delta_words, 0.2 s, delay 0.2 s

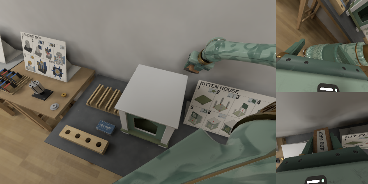R 290 485 562, -7 87 49, 93 24 -28, 51. L -352 731 -169, 23 62 75, 91 -40 5, 110. Base. Head -30 51. Camera 1618, 0 78 63, 100 0 0

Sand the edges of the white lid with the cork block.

R left 1 down 20 near 1 tipnear 7 ccw 5 tipright 4 close 10 L right 0 B500500500
